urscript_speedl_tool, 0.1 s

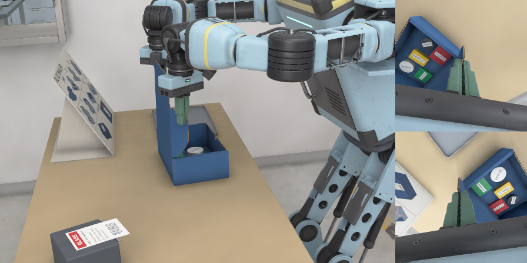R -134 486 1634, -3 100 0, 96 3 -27, 2. L -62 487 1341, -3 100 -1, -73 -3 -69, 2. Base. Camera 1487, -2 36 93, 100 5 0

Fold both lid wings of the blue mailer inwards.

speedl(in_tool([0.011, 0.089, 0.011, 0.17, -0.16, 1.26]), a=5) # right
rq_move(248) # right
speedl(in_tool([0.021, -0.096, 0.011, -0.21, -0.16, -1.34]), a=5) # left
rq_move(248) # left
set_base([0.000, 0.000, 0.00])
